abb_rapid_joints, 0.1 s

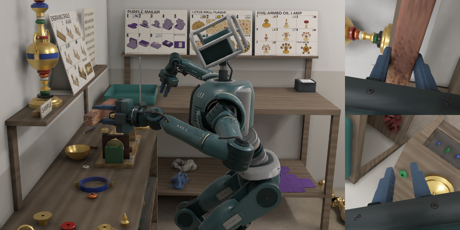R joints 108 108 -80 124 -104 103 148, 296 -537 908, 29 -34 -90, -59 68 -45, 27. L joints 131 101 -117 131 42 -22 -42, 481 347 1020, 97 -26 0, 0 0 -100, 36. Torso joints 206. Base. Camera 193 1871 1420, 2 -97 -25, -100 -2 1
T_ROB_R: MoveAbsJ [108.1,108.4,-79.6,123.9,-103.6,103.4,148.2], vmax, fine, tool0;
T_ROB_R: g_MoveTo 26.7;
T_ROB_L: MoveAbsJ [130.7,101.4,-117.5,130.9,42.5,-22.2,-41.8], vmax, fine, tool0;
T_ROB_L: g_MoveTo 35.8;
Set_torso [205.9];
Set_base [0.0,0.0,0.0];

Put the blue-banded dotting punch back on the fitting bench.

T_ROB_R: MoveAbsJ [108.4,106.3,-76.8,124.7,-101.4,108.0,146.4], vmax, fine, tool0;
T_ROB_L: MoveAbsJ [130.8,101.4,-117.5,131.0,42.4,-22.1,-41.6], vmax, fine, tool0;
T_ROB_L: g_MoveTo 0.0;
Set_base [0.0,-0.1,0.0];
